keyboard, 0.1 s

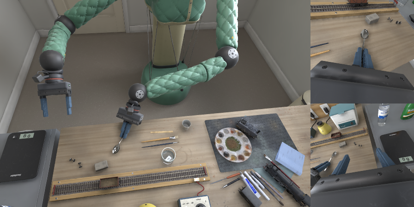R -374 639 362, 10 57 -81, -99 0 -13, 80. L -121 783 331, -31 60 -74, -92 0 39, 6. Camera 799, 3 84 55, 100 -3 0

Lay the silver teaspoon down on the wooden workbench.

L> z30
